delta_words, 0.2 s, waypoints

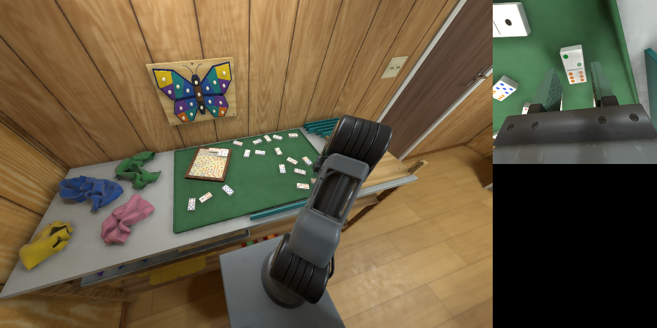R 355 643 487, 0 100 0, -7 0 -100, 42. Base. Camera 689, 0 75 67, 100 0 0

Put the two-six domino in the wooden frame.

R right 1 down 13 tipaway 0 close 3 B500500500
